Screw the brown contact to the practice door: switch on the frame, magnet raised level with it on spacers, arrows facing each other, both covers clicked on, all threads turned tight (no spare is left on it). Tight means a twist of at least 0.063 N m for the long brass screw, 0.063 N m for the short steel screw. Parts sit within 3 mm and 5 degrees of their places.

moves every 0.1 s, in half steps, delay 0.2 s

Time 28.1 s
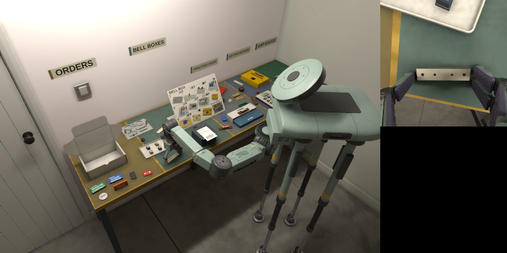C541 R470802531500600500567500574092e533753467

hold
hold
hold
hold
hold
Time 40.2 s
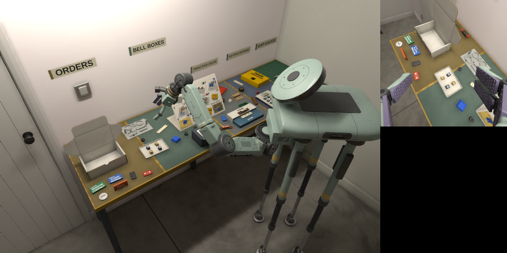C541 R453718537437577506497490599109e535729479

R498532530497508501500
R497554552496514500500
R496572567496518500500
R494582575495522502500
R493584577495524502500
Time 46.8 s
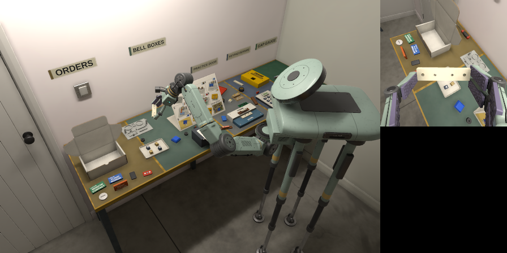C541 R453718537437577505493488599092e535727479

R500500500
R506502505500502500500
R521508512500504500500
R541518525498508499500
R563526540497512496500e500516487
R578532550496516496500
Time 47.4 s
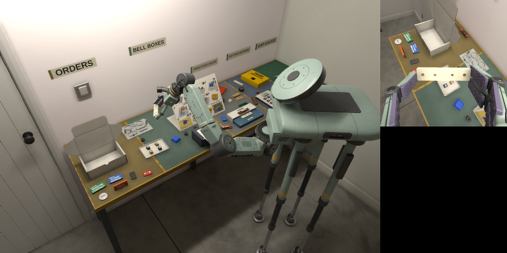C541 R459721541437577507498489599092e536728477

R585536553496518496500
R586536551498518495500
R585534553498518495500
R587536554498520495500
R587536554500520496500e488514505
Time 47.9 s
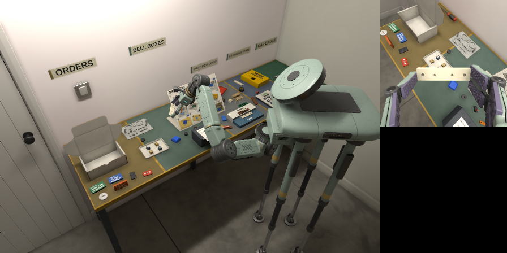C541 R482730555441579515514492599092e536732474

R587536554500518496500e487514509
R586536556500518496500e487508513
R584536555501520494500e486506515
R587534554501520494500e483504521
R585536553500520491500
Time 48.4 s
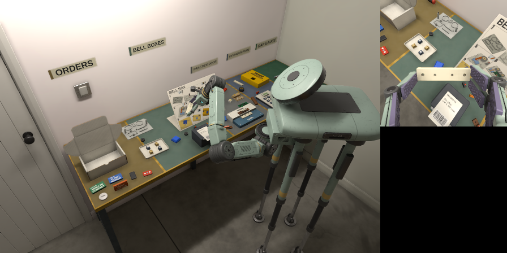C541 R503739569446581524529491595092e533735476

R587536554498520486500
R585534553495520482500
R587536554492522480500
R587536554492520480500
R587536554495520484500e477490560
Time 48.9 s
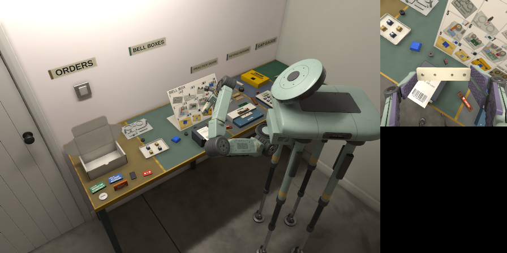C541 R529750584464588530546490588092e528733485

R586534551497520487500e477496560
R588536552497520487500
R585534553500520491500
R587534554501520494500e477506578
R583534552504520496500e472522589
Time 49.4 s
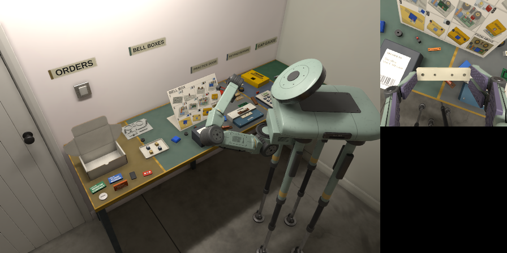C541 R551759598477592532559487580092e523729502

R584536555507520495500e480516582
R585536553504520496500e487514590
R586536551496520494500e491520609
R583538550485520490500e505506616
R582542547470518488500e517510633
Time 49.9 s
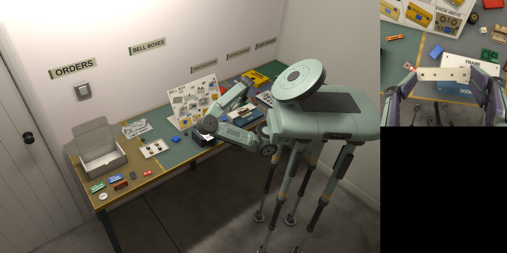C541 R576770613490593534573484566092e519733529

R577550542462518490500e525528644
R570562539459518493500e535530633
R552560530467514495500
R531546515479508497500
R513528506489504499500
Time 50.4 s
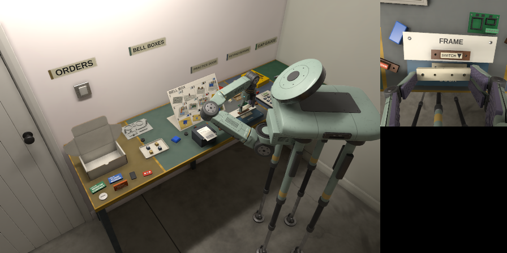C541 R594784623499600503582499558092e526738562

hold
R500500500
hold
hold
R500502500
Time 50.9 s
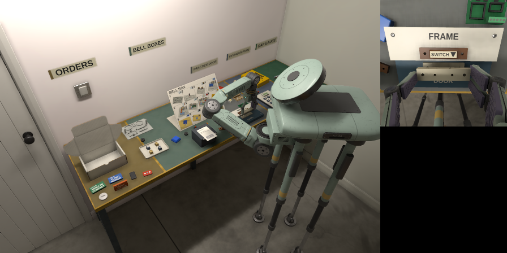C541 R595786624499600500582500557092e527739566

R500508500
R500510500500502500500
R500510500
R501510498
R501510498
R500510500
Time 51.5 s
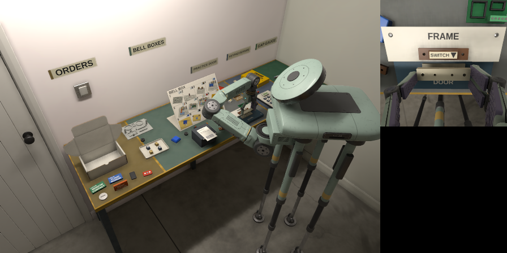C541 R595789624499600500583500556092e527740566

R500510500
R501510498
R499510497
R498510499
R499510502
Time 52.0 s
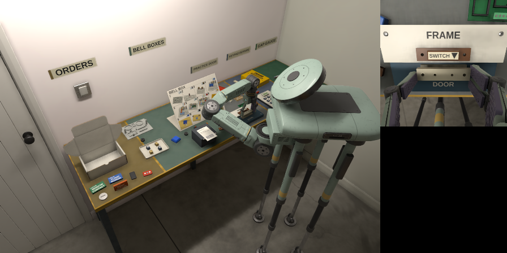C541 R595792623499600500583500556092e526741566

R500512500
R500510500
R500510500
R500510500
R500508500
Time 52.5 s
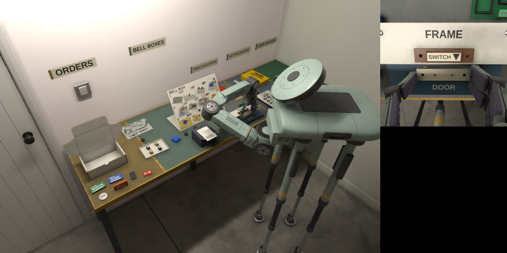C541 R595795623499600500583500556092e526743566

R500500500500500500500
hold
hold
hold
hold
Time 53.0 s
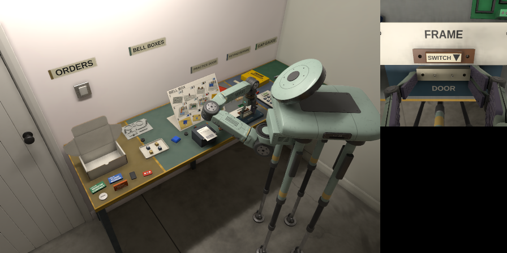C541 R595795623500600500583500556092e526743566

hold
R500500500500500500514
hold
hold
hold
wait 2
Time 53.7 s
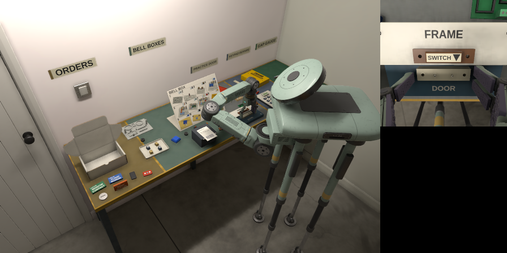C541 R595795623500600500583500556106e526743566

R500494500
R500486500
R500476500
R498470499500500500497
R495468497504502502500
R486466493511504501489
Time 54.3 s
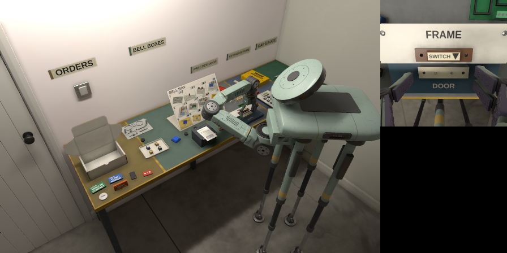C541 R595791623500600501583500556106e527740565

R470454483521510503500
R452444474530516506479
R436448466537518511500e460510400
R425460458534518517477e458524390
R420478454519516516500e467532404
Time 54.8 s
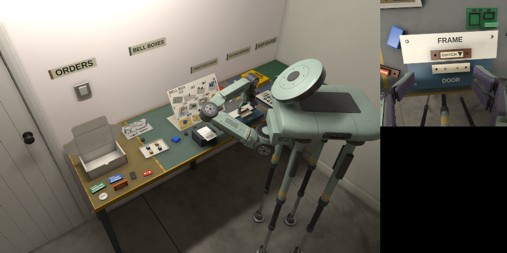C541 R587779619497598519588493548095e520739548

R416494450500516513490e476532412
R417514450479518507500e490508421
R420528449464518500500e498498437
R433542456461518492500e502494452
R444554464463516489500e500502469
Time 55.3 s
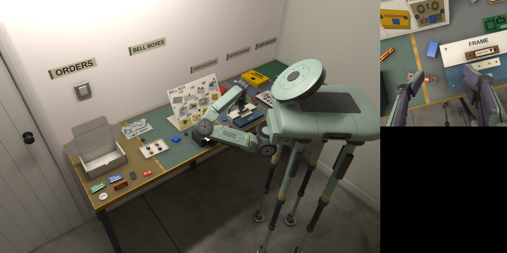C541 R563777604492598520595502530072e514744524

R463550475473510491500e502496483
R482536487485506495500e504486487
R496516496e504484491
R498504499498500499500e504492497
hold
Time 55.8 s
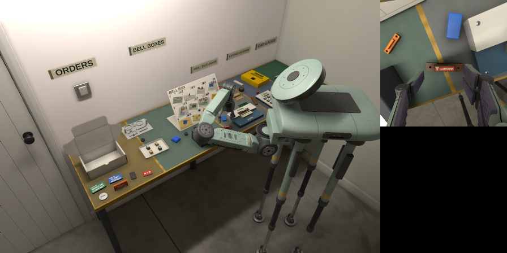C541 R554788599500600500598500521072e515743519

hold
R503508499
R504518500
R504528500500502500500
R504536500
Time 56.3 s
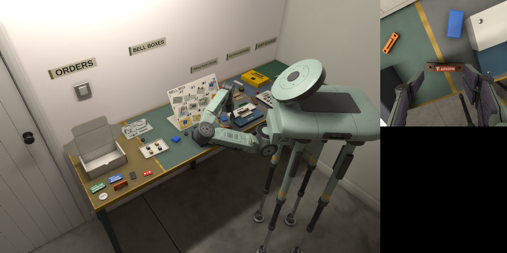C541 R555790599500600500598500521072e515743519

R503536499
R501528498
R500518500
R500512500
hold
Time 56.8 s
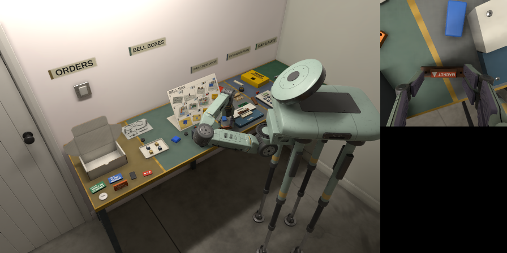C541 R555797598500600500598500520072e514746519

hold
R500500500502500501471
hold
hold
hold
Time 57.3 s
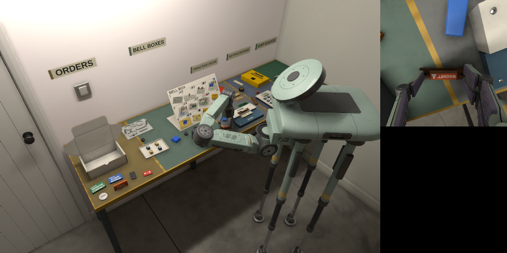C541 R555799598500600501598500520065e514747518

hold
hold
hold
hold
hold
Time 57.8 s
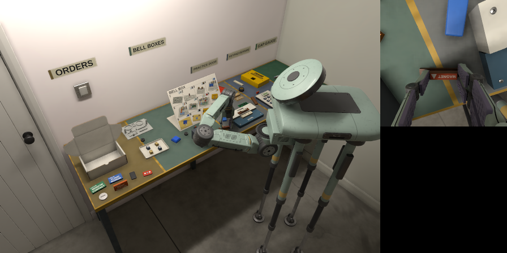C541 R555799598500600501598500520051e514747518

hold
R500484500500502500500
R502468501502508501500
R504458504510520507500
R507454508516534512500
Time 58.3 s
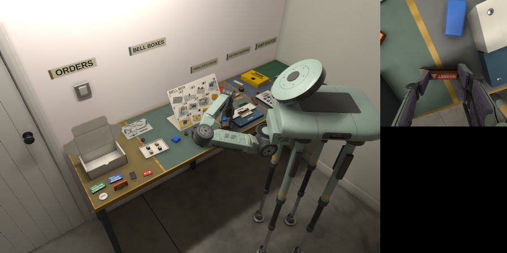C541 R555795598500600501598500518051e514746518

R513454511521546517500
R516460512521554521500
R517464515522556524500e496512500
R519466516522556524500
R522468518514558525500
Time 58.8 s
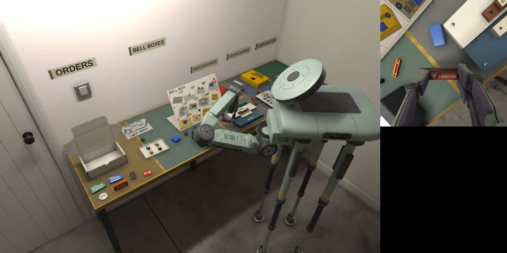C541 R559784601488597522596518477051e515745517

R527470518508556524500
R530472521503558521500
R533476523497560519500
R537482525497560521500
R539488526498562521500
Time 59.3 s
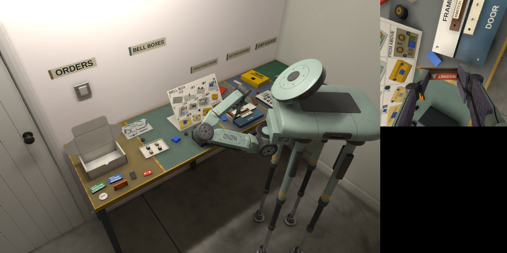C541 R566776607485592537563538433051e514745523

R539492526500562522500e501508547
R540496528500560522500e502508550
R540500527497560523500e505504549
R539500526496558522500e507502548
R539502524487558518500
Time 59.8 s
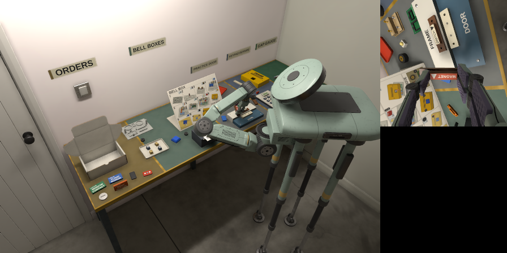C541 R577774614488589543507544411051e515745536

R538506523478556514500
R536508522472554511500
R535510519469554509500
R535512519467556508500e530484566
R533516519468556506500e532478558
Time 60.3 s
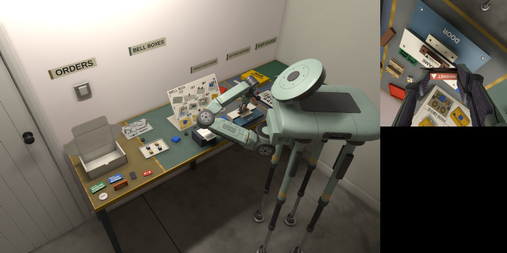C541 R588776621497597525451520415051e519744553

R529520514470554503500e530494557
R523524511472550502500e525512557
R516526508481538502500e520510541
R507520504491520500500e509498513
R502512501496510500500e504494502
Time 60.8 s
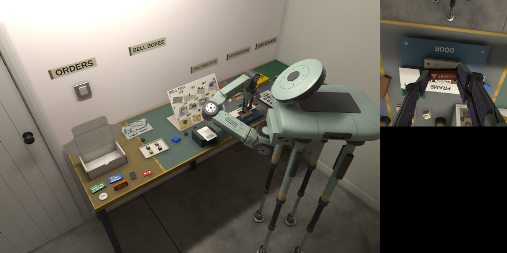C541 R595782624500600501419501442051e527744568

hold
hold
hold
R500502500
R500506500
R500508500
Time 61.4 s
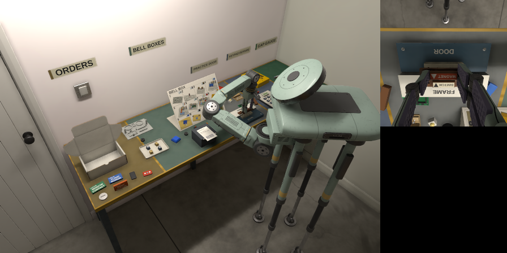C541 R595783624500600500417500444051e527743568

R500508500
R500508500
R500510500
R500510500
R500508500
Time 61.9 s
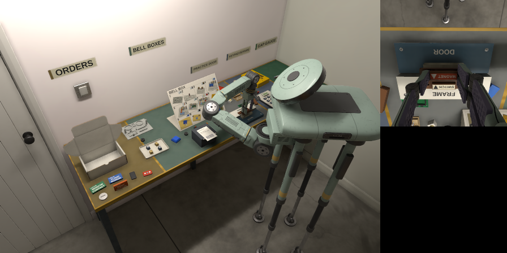C541 R595786624500600500417500444051e527744568

R500508500500498500500
R500510500
R498510499
R500508500
R500508500
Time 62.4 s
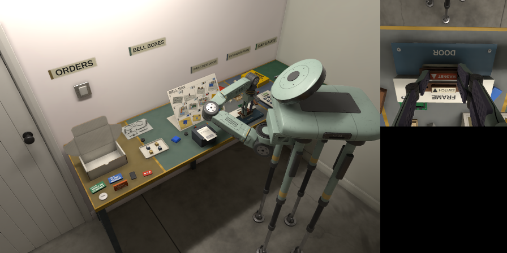C541 R594788624500600500418500443051e526745568

R500510500
R500508500
R500500500
hold
hold
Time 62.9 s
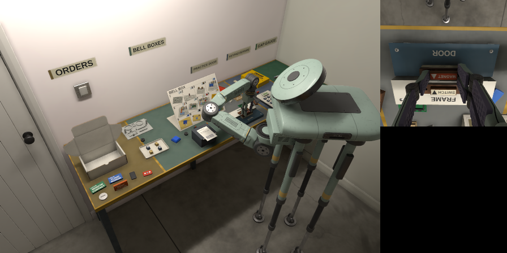C541 R594789624500600500418500443051e526746568

hold
hold
hold
R500500500500500500514
hold
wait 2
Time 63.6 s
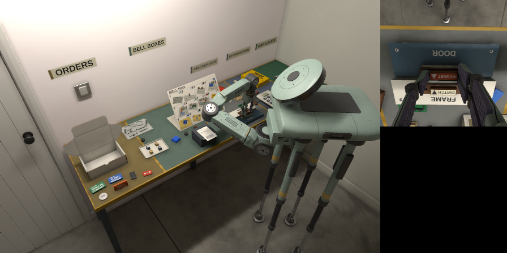C541 R594789624500600500418500443062e526746568

hold
hold
R500494500
R500486500
R500476500
R499470502500500500496
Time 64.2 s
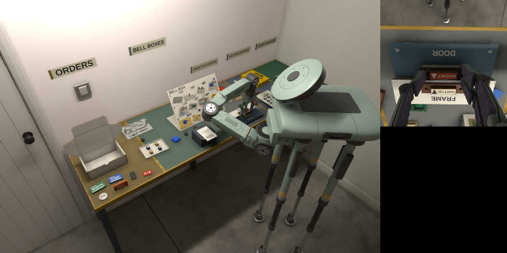C541 R595788624500600500418500443065e526745568

R497468510504498500500
R495470524513492502484
R489466550524484501500
R482460573536478500476
R477466591541474498500
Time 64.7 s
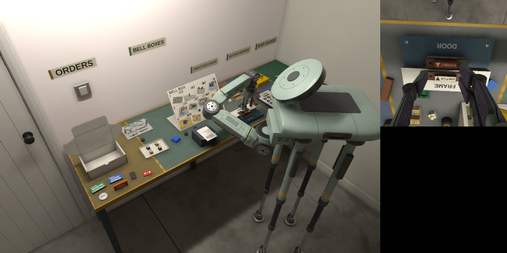C541 R593779630499600510421505438051e527741567

R476478599544474497480
R476490604539474497500
R476494604529474494491
R475500601507474490500
R474504599486474488500
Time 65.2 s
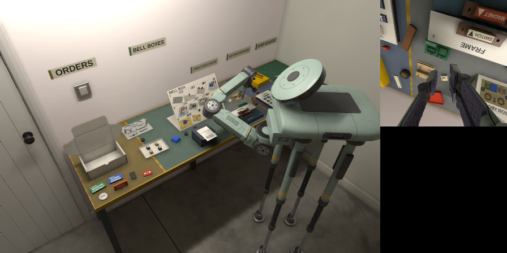C541 R587774656496591541438530427019e528740568

R478508594472476489500e568506589
R480510590465476489500e587508599
R483518576466478492500
R485524562471482495500
R487528554473484496500
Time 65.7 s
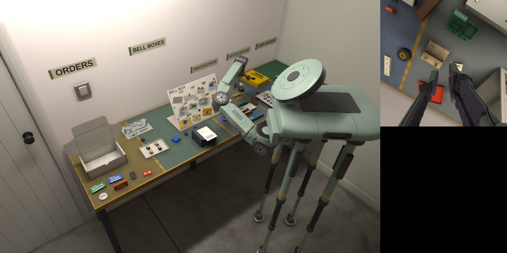C541 R580776681498599517459515410019e547741590

R492530539479486497500
R497532523487490500500
R497520510495494502500
R498508504
R499502502500500500500
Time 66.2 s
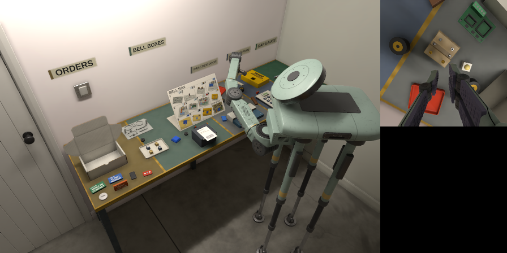C541 R578783689500600500470500405019e566745603

R502500501
hold
hold
hold
R500504500500490500500
R503510499500476500500
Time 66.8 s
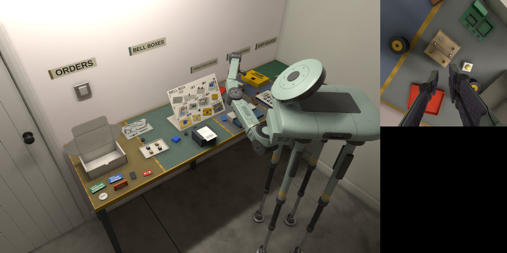C541 R578783689500600500470500405019e566745603

R504518497500456500500
R504522496500442500500
R505524494500436500500
R505526494500438500500
R504528496500450500500
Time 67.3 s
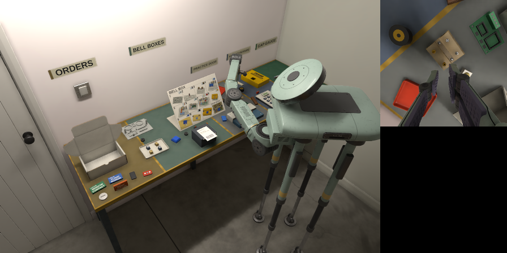C541 R579787689500600500505500400019e563747602

R501530498500466500500
R501524498500482500500
R501514498500494500481
R500504500
hold
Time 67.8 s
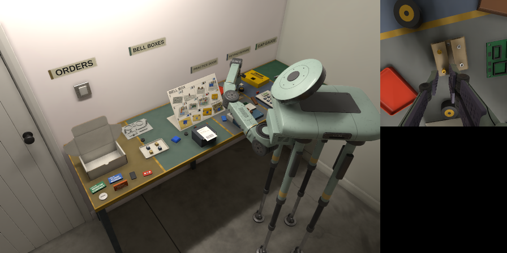C541 R580794688500600500538500408019e560749601

hold
hold
hold
hold
hold
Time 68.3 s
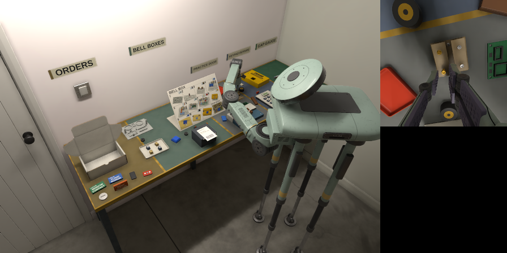C541 R580794688500600500538500408016e560750601

hold
hold
hold
hold
hold
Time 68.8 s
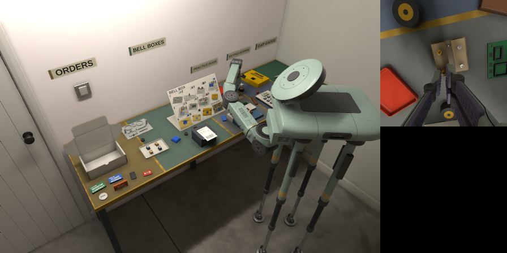C541 R580794688500600500538500408007e560750601

hold
R500484500
R502466496503502499500
R503444484513504502500
R502432470521504503500
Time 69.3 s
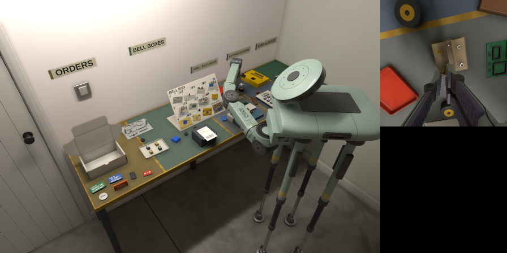C541 R580790688500600501538501407007e560748601

R502434452530506503500
R503450435533506505500
R504466419537508507500
R506478411539508506500e410490393
R507488403533508505500e423500398
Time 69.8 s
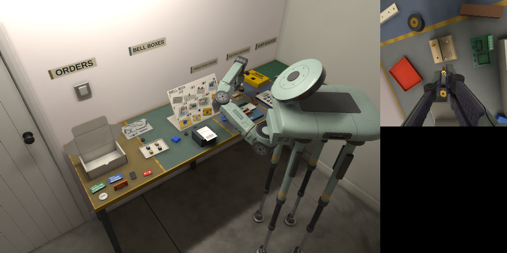C541 R581775671494594533531533411007e538738580

R508494397522510506500
R507500399498510504500
R508502397476508499500
R508504397461508498500
R507506394454508498500
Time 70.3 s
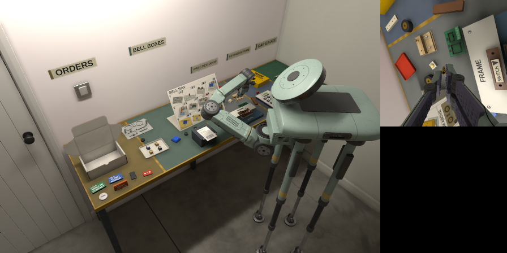C541 R583774646494592540523540411007e525737558

R507510399455508496500
R506518407458508495500
R506522429465506494500
R503522462478504496500
R502516483487502498500
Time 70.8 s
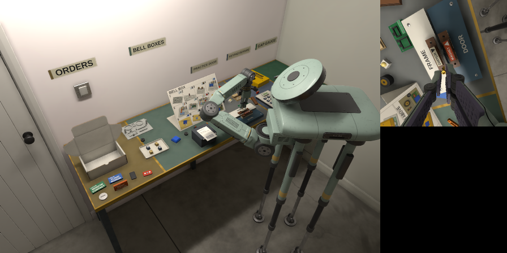C541 R585777621499600506517506402007e523736555

hold
hold
hold
R500504500
R502508501
R502510501
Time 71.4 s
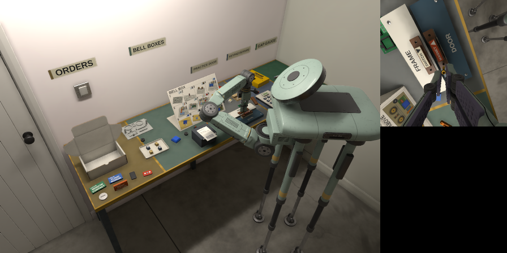C541 R585779619500600500516500401007e523737556

R500510500
R500510500
R500510500
R500510500
R500510500e496512503
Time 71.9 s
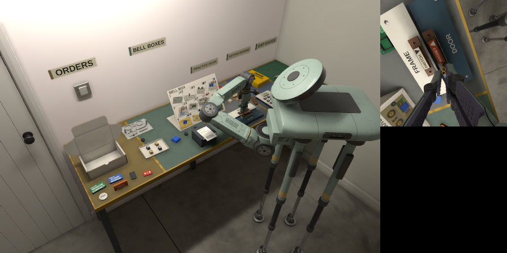C541 R585782619500600500516500401007e523738556

R500510500
R500510500
R500510500
R500510500
R500510500
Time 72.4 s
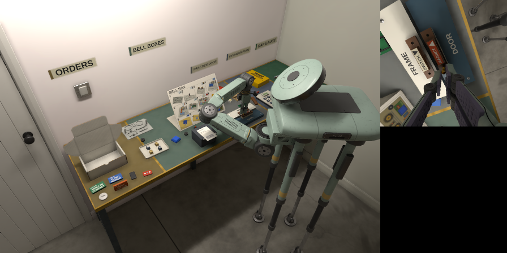C541 R585785619500600500516500401007e522740556

R500510500
R500510500
R500510500
R500510500
R500510500
